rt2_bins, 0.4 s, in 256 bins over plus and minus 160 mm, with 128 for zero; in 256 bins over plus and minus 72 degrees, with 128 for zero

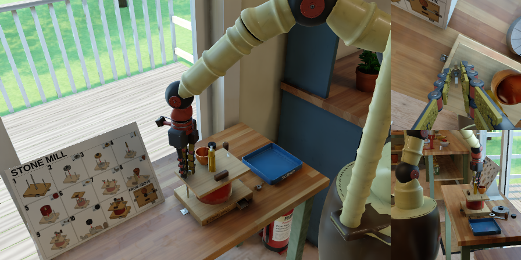R 334 539 156, 0 0 -100, 75 -67 0, 17. Camera -508 666 892, 81 -16 -56, -23 -97 -5

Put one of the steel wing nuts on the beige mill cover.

0 128 128 125 128 128 126 237
